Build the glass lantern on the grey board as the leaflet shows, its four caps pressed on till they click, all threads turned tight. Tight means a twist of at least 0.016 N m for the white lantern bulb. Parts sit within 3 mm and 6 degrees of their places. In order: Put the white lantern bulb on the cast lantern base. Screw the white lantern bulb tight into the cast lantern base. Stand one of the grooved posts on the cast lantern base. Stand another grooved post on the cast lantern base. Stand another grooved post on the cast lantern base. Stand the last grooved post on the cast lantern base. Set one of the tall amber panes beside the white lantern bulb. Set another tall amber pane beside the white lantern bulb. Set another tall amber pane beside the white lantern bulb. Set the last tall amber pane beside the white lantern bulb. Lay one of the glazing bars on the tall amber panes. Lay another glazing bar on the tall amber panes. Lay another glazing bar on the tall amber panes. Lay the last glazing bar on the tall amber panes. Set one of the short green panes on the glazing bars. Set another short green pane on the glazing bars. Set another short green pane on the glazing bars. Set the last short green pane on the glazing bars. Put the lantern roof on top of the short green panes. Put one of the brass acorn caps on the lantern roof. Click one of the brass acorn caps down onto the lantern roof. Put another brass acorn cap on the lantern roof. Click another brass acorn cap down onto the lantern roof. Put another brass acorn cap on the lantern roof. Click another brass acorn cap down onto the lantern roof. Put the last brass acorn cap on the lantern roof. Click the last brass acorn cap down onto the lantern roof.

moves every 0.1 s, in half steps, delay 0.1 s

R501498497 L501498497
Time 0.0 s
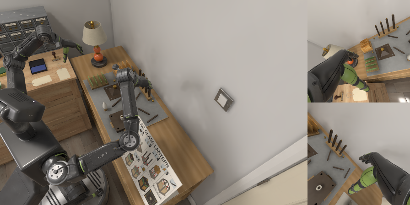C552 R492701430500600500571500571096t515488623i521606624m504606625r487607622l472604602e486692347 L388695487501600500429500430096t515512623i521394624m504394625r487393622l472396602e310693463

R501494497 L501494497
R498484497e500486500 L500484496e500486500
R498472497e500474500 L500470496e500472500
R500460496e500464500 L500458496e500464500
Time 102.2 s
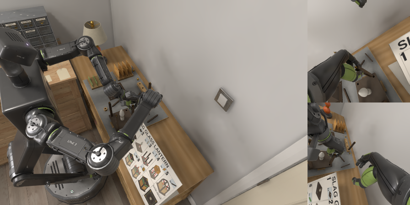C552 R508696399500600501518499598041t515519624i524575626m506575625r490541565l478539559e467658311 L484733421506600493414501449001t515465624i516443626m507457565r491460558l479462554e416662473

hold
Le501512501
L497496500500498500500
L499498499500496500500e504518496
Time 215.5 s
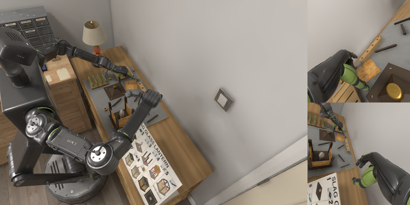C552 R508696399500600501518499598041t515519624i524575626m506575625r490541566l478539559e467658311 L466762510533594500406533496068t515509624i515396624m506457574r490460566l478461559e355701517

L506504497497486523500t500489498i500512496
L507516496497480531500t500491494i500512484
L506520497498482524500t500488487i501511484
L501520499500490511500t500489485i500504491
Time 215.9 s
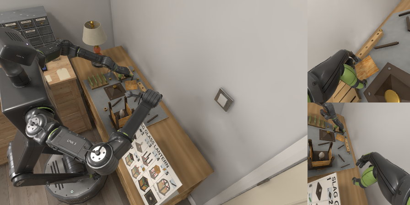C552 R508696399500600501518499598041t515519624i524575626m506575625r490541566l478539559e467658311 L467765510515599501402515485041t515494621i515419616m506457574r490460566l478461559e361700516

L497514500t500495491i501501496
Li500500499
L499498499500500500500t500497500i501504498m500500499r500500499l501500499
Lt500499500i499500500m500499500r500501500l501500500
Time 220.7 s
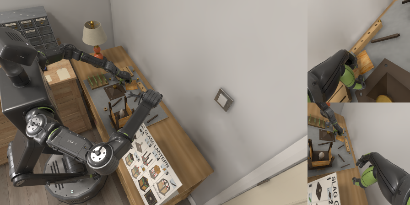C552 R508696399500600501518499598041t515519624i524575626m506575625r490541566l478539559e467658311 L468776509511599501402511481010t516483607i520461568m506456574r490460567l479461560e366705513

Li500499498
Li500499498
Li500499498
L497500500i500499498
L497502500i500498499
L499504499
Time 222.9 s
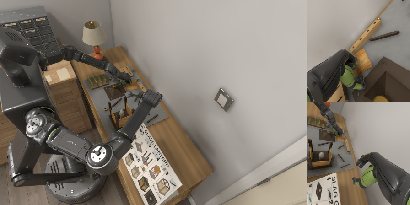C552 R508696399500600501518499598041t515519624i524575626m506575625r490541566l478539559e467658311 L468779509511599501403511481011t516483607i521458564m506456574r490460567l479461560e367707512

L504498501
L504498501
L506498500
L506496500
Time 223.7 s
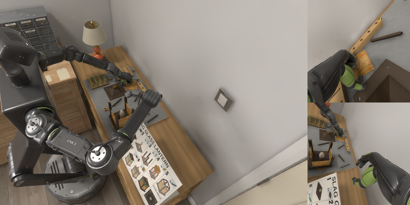C552 R508696399500600501518499598041t515519624i524575626m506575625r490541566l478539559e467658311 L470779510511599501403511481012t516485607i521458564m506456574r490460567l479461560e369707511

hold
hold
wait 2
L499492499
L499488499
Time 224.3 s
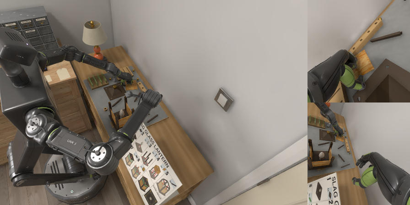C552 R508696399500600501518499598041t515519624i524575626m506575625r490541566l478539559e467658311 L470779510512599501403511481012t516484607i521458564m506456574r490460567l479461560e369707511

L500486500
L500486500
L500486500
L500486500
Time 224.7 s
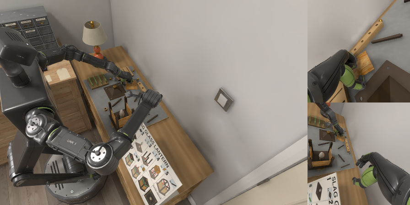C552 R508696399500600501518499598041t515519624i524575626m506575625r490541566l478539559e467658311 L470776510512599501403512481012t516484607i521458564m506456574r490460567l479461560e369706512

L501486499
L501486499
L500484500
L501486501
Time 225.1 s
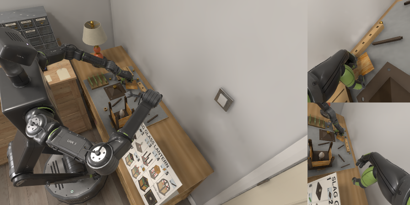C552 R508696399500600501518499598041t515519624i524575626m506575625r490541566l478539559e467658311 L470774510512599501403511481012t516484607i521458564m506456574r490460567l479461560e369705512

L501488501
L500488500
L500486500
L501486499
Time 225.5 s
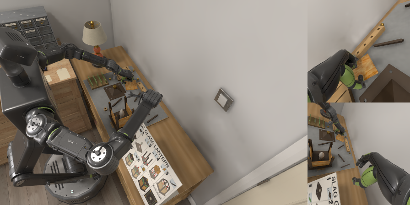C552 R508696399500600501518499598041t515519624i524575626m506575625r490541566l478539559e467658311 L471771510512599501402512481011t516483607i521458564m506456574r490460567l479461560e369704513

L503488500
L503488500
L503488500
L503488500
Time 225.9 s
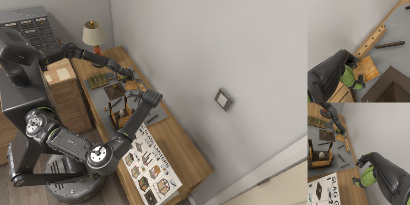C552 R508696399500600501518499598041t515519624i524575626m506575625r490541566l478539559e467658311 L472769510512599501402512481011t516483607i521458564m506456574r490460567l479461560e369703513

L503488500
L503488500
L503488500
L503488500
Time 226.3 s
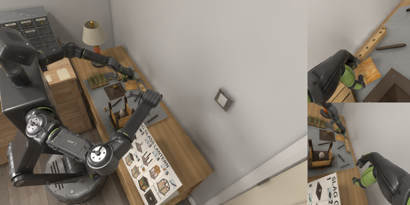C552 R508696399500600501518499598041t515519624i524575626m506575625r490541566l478539559e467658311 L473767510512599501402511481011t516483607i521458564m506456574r490460567l479461560e370702513

hold
hold
hold
L490512499
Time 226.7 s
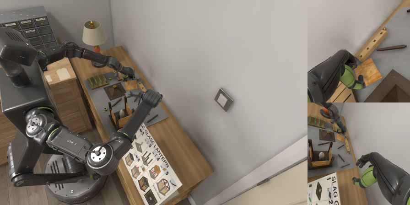C552 R508696399500600501518499598041t515519624i524575626m506575625r490541566l478539559e467658311 L474766510512599501402511481011t516483607i521458564m506456574r490460567l479461560e370701513

L480528497
L475538497
L477542497
L484536499
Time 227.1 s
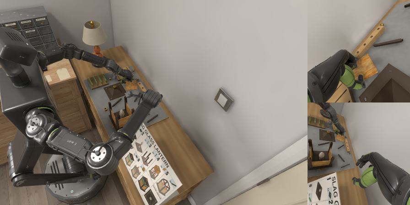C552 R508696399500600501518499598041t515519624i524575626m506575625r490541566l478539559e467658311 L471771510511599501402511481011t516483607i521458564m506456574r490460567l479461560e368704513

L493528499
L497514497
hold
hold
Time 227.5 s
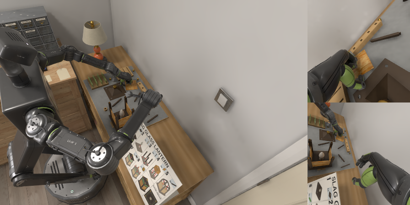C552 R508696399500600501518499598041t515519624i524575626m506575625r490541566l478539559e467658311 L469778510512599501402512481011t516483607i521458564m506456574r490460567l479461560e367707512

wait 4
L499500501
L499502501
L499504499
L497504497
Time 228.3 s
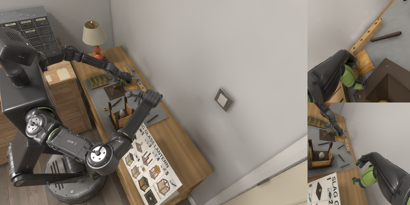C552 R508696399500600501518499598041t515519624i524575626m506575625r490541566l478539559e467658311 L469778510512599501403511481011t516483607i521458564m506456574r490460567l479461560e368707511

L497502497
L499502499
L499504499
L497498500
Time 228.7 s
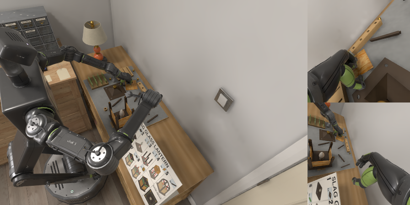C552 R508696399500600501518499598041t515519624i524575626m506575625r490541566l478539559e467658311 L469779510512599501403512481011t516483607i521458564m506456574r490460567l479461560e368708511

hold
hold
hold
hold
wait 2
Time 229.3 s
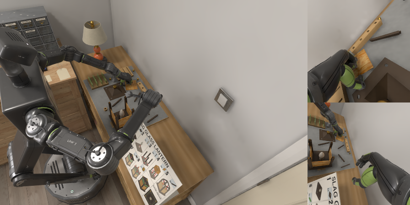C552 R508696399500600501518499598041t515519624i524575626m506575625r490541566l478539559e467658311 L469779510511599501402511481011t516483607i521458564m506456574r490460567l479461560e368708511

hold
L500500500
hold
L501498499
hold
L500500500
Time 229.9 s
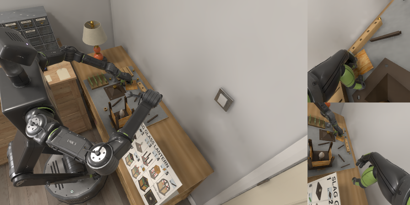C552 R508696399500600501518499598041t515519624i524575626m506575625r490541566l478539559e467658311 L469779510511599501402511481011t516483607i521458564m506456574r490460567l479461560e368708511

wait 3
L500500500
hold
L501500501
L503500500
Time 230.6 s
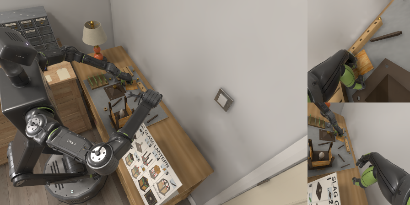C552 R508696399500600501518499598041t515519624i524575626m506575625r490541566l478539559e467658311 L470779510511599501402511481011t516483607i521458564m506456574r490460567l479461560e369708511

L503500500
L497498500
hold
hold
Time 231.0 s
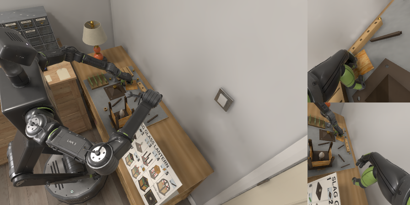C552 R508696399500600501518499598041t515519624i524575626m506575625r490541566l478539559e467658311 L470779510511599501402511481011t516483607i521458564m506456574r490460567l479461560e369708511

hold
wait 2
L500500500501500501500
L500500500500500503500
L499502499499500504500
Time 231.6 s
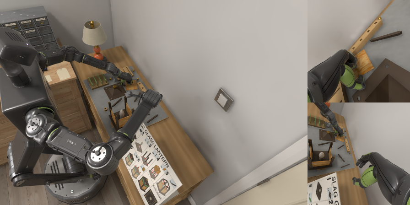C552 R508696399500600501518499598041t515519624i524575626m506575625r490541566l478539559e467658311 L470779510511599501402511481012t516484607i521458564m506456574r490460567l479461560e369708511

L499500499499500507500
hold
L500500500500500503500
hold
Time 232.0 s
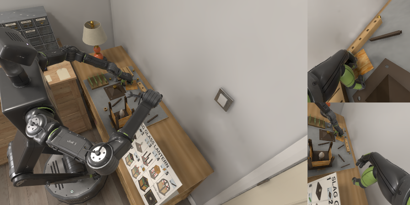C552 R508696399500600501518499598041t515519624i524575626m506575625r490541566l478539559e467658311 L470780510507600500402507481011t516483607i521458564m506456574r490460567l479461560e371707510

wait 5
L500500500
hold
L501500501
L503500500
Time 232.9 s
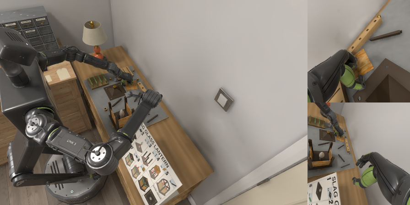C552 R508696399500600501518499598041t515519624i524575626m506575625r490541566l478539559e467658311 L470780510506600500402506481011t516484607i521458564m506456574r490460567l479461560e371707510

L503500500
hold
L503498500
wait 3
L500496500
L500492500
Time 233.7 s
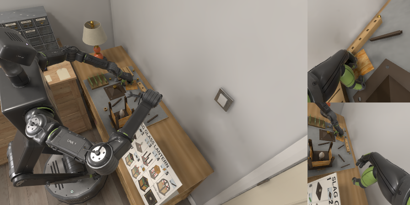C552 R508696399500600501518499598041t515519624i524575626m506575625r490541566l478539559e467658311 L470780510506600500402506481013t516485607i521458564m506456574r490460567l479461560e372707510

L501490501
L501486501
L501484499
L501484499
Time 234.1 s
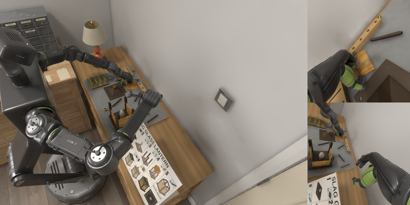C552 R508696399500600501518499598041t515519624i524575626m506575625r490541566l478539559e467658311 L470778510506600500402506481013t516485607i521458564m506456574r490460567l479461560e371706510

L501486501
L501484501
L503482500
L503482500
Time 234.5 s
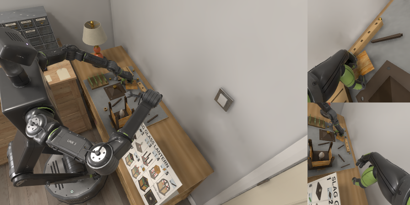C552 R508696399500600501518499598041t515519624i524575626m506575625r490541566l478539559e467658311 L470776510506600500402506481012t516485607i521458564m506456574r490460567l479461560e371705511

L503482500
L504482501
L504482501
L504482501
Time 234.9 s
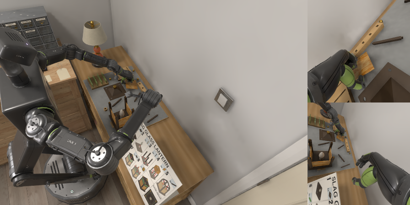C552 R508696399500600501518499598041t515519624i524575626m506575625r490541566l478539559e467658311 L471773510506600500402506481013t516485607i521458564m506456574r490460567l479461560e371704512

L504482501
L504482501
hold
L501494501
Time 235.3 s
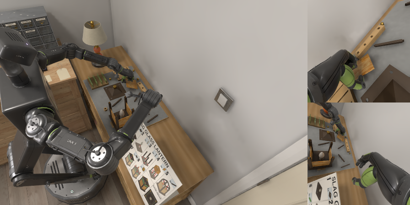C552 R508696399500600501518499598041t515519624i524575626m506575625r490541566l478539559e467658311 L472770510506600500402506481012t516484607i521458564m506456574r490460567l479461560e371703512

hold
hold
L503494500
L503488500
L504486501
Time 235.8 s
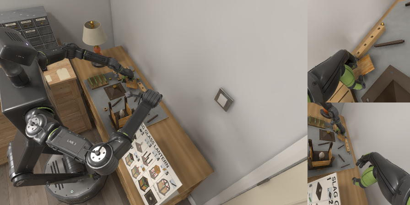C552 R508696399500600501518499598041t515519624i524575626m506575625r490541566l478539559e467658311 L472770510506600500402506481012t516484607i521458564m506456574r490460567l479461560e371703512

L506486503
L507484501
L507484501
L507484501
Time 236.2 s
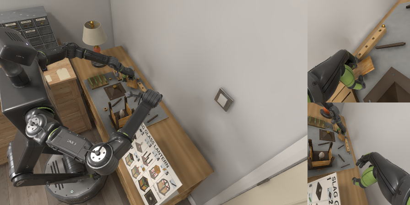C552 R508696399500600501518499598041t515519624i524575626m506575625r490541566l478539559e467658311 L473767511506600500402506481012t516484607i521458564m506456574r490460567l479461560e372702512

L507486501
L507486501
L508486500
L510486501
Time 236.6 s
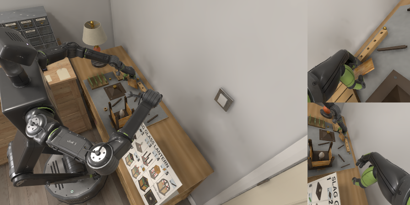C552 R508696399500600501518499598041t515519624i524575626m506575625r490541566l478539559e467658311 L475764511506600500402506481012t516484607i521458564m506456574r490460567l479461560e373700512

L510488501
L507490501
L507490501
L508488503
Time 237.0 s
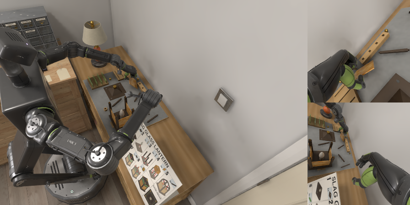C552 R508696399500600501518499598041t515519624i524575626m506575625r490541566l478539559e467658311 L477762511506600500402506481012t516484607i521458564m506456574r490460567l479461560e375700511

L510488501
L510490501
L507490501
L507490501
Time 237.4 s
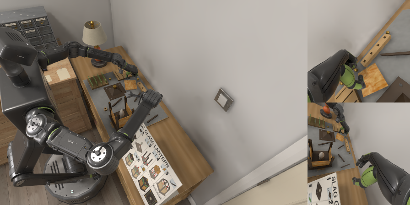C552 R508696399500600501518499598041t515519624i524575626m506575625r490541566l478539559e467658311 L479760512506600500402506481011t516483607i521458564m506456574r490460567l479461560e378699511

L510490501
L511490503
L510492501
L508492503
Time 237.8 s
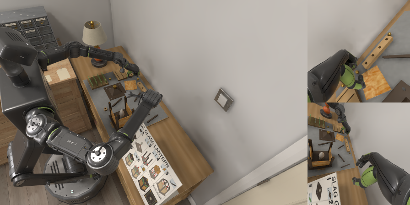C552 R508696399500600501518499598041t515519624i524575626m506575625r490541566l478539559e466658311 L482758512506600500402506481011t516483607i521458564m506456574r490460567l479461560e380698510

L510492501
L511492503
L511492503
L511492503
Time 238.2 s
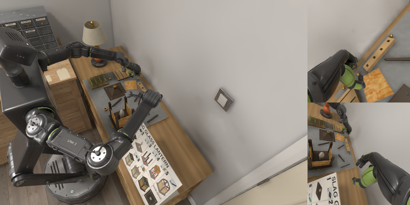C552 R508696399500600501518499598041t515519624i524575626m506575625r490541566l478539559e466658311 L485757513506600500402506481011t516483607i521458564m506456574r490460567l479461560e383698508

L510494501
L510494501
L507496501
L507496501
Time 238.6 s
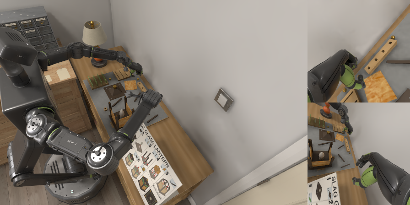C552 R508696399500600501518499598041t515519624i524575626m506575625r490541566l478539559e466658311 L488756514506600500402506481011t516483607i521458564m506456574r490460567l479461560e386697507

L507496501
L504496501
L503498500
L504498501
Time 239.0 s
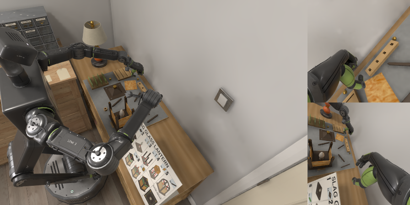C552 R508696399500600501518499598041t515519624i524575626m506575625r490541566l478539559e466658311 L490756514506600500402506481011t516483607i521458564m506456574r490460567l479461560e388697505

L504496501
hold
L500498500
hold
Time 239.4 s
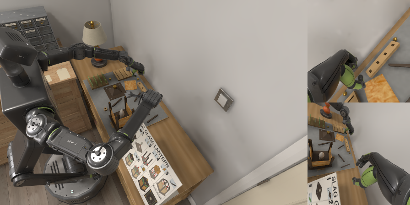C552 R508696399500600501518499598041t515519624i524575626m506575625r490541566l478539559e466658311 L491756514506600500402506481011t516483607i521458564m506456574r490460567l479461560e389697504

hold
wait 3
L496496501
Le503494500
hold
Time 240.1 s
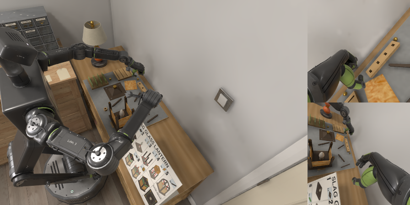C552 R508696399500600501518499598041t515519624i524575626m506575625r490541566l478539559e466658311 L491756514506600500402506481011t516483607i521458564m506456574r490460567l479461560e389697504

hold
hold
L483506497
L468518493499500501500
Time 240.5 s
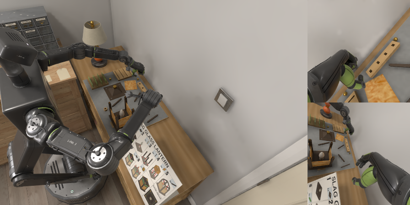C552 R508696399500600501518499598041t515519624i524575626m506575625r490541566l478539559e466658311 L491756514506600501402506481011t516483607i521458564m506456574r490460567l479461560e389696504

L448530490499500507500
L434536487499500510500
L428542487497500508500
L434544487497500508500
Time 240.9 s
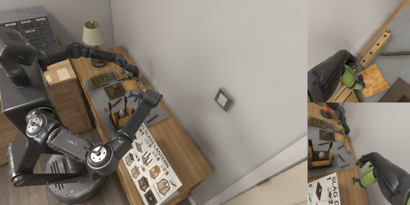C552 R508696399500600501518499598041t515519624i524575626m506575625r490541566l478539559e466658311 L479763512501600500402501481011t516483607i521458564m506456574r490460567l479461560e381699509

L449542488e473510510
L466536491
L480532497
L486534497499500501500
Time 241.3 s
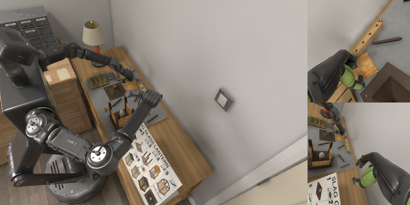C552 R508696399500600501518499598041t515519624i524575626m506575625r490541566l478539559e467658311 L469772510498600499402498481011t516483607i521458564m506456574r490460567l479461560e373701512

L489532497
L493526499
L496514499
hold
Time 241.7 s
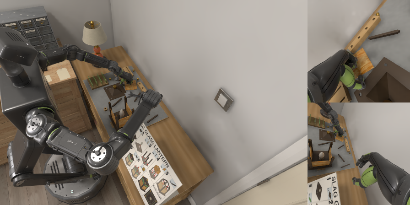C552 R508696399500600501518499598041t515519624i524575626m506575625r490541566l478539559e467658311 L468779510497600498402497481011t516483607i521458564m506456574r490460567l479461560e373705511

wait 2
L497498500
L497500500
L497502500
L499502499
L499502499
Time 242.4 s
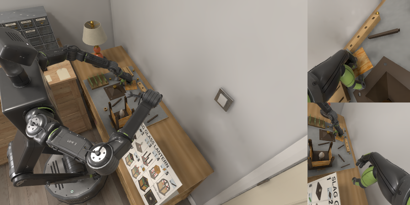C552 R508696399500600501518499598041t515519624i524575626m506575625r490541566l478539559e467658311 L468780510497600498402497481011t516483607i521458564m506456574r490460567l479461560e373705510

L497502500
L497502500
L497498500
hold
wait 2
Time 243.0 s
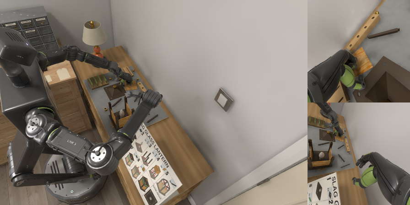C552 R508696399500600501518499598041t515519624i524575626m506575625r490541566l478539559e467658311 L468780509497600498402497481011t516483607i521458564m506456574r490460567l479461560e373706510

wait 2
L500498500501500499500
L501498501503502497500
L501498499503502494500
L501498499501500493500
